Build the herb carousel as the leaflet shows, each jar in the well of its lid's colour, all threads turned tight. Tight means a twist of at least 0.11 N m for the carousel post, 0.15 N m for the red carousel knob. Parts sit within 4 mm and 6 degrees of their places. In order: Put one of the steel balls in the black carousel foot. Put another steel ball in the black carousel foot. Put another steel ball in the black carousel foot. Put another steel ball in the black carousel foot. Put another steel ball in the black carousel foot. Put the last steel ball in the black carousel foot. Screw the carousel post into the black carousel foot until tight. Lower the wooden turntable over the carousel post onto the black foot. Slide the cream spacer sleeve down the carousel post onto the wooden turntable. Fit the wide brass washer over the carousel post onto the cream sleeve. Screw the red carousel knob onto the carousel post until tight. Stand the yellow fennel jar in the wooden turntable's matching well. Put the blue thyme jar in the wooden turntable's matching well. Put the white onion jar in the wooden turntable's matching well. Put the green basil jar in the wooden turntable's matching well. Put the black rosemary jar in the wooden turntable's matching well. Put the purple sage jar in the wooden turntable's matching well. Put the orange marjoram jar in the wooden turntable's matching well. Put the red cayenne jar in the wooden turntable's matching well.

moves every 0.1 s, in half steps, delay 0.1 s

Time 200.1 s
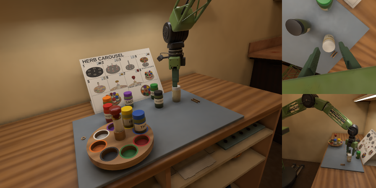C523 R536568429499600500531500595058e564445333

R502554496
R499536498
R500514500
R500506500
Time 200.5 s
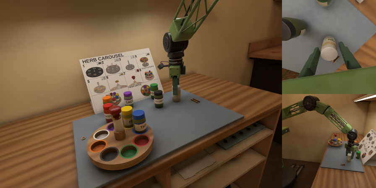C523 R536577428500600500532500595058e563451335

hold
hold
R500500500500500500480
hold
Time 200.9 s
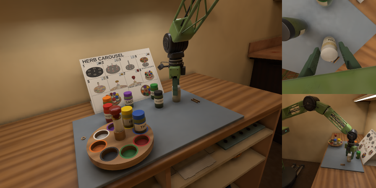C523 R536578428500600500532500595058e563452335

hold
hold
R500496500
R500484500
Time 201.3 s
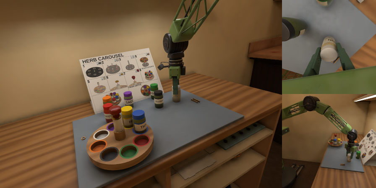C523 R536578428500600500532500595043e563452335

R499466498500500500494
R494436494
R486412488
R472404477
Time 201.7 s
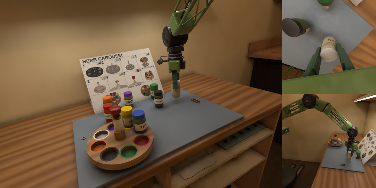C523 R535568427500600500532500595043e563447333

R459412464
R444430450
R432446438
R426466432
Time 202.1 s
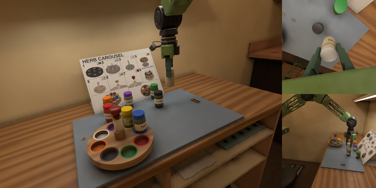C523 R523550416500600500532500595043e557428322

R423480430
R422488428
R420492429
R422494428
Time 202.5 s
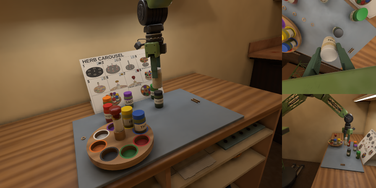C523 R509547403500600500532500595043e549421315

R422492428
R422490428
R419492427500498500500
R420494429
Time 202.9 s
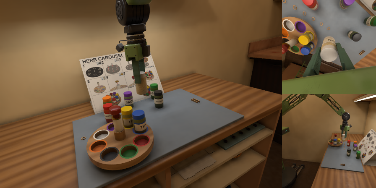C523 R492545387500600500532500595043e538415306

R422492428
R422492428
R422496428
R423502430
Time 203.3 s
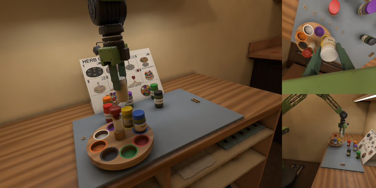C523 R474544371500600500531500595043e528411297

R427514434
R438536444
R450556456
R468568470
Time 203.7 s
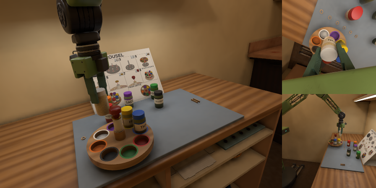C523 R459551357500600500531500595043e515413289

R482572483
R492558491
R495542496
R499520498
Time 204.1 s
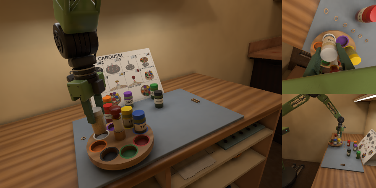C523 R456563354500600500531500595043e511420291

hold
hold
hold
R501502502
R501504502498500501500
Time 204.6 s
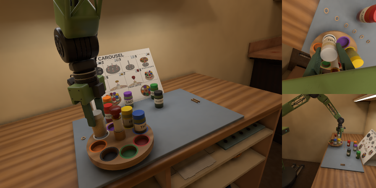C523 R456565354500600500531500595043e510421291

R501506502
R501510502
R500510500
R500510500
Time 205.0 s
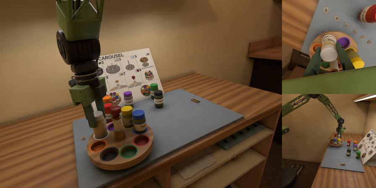C523 R457567355500600499531501595043e510422292

R500510500
R500510500
R500510500
R500508500
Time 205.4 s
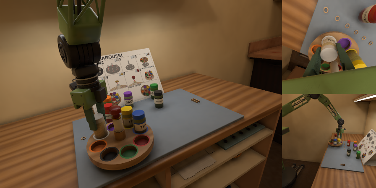C523 R456569355500600499531501595043e510424293

R500506500
hold
hold
hold
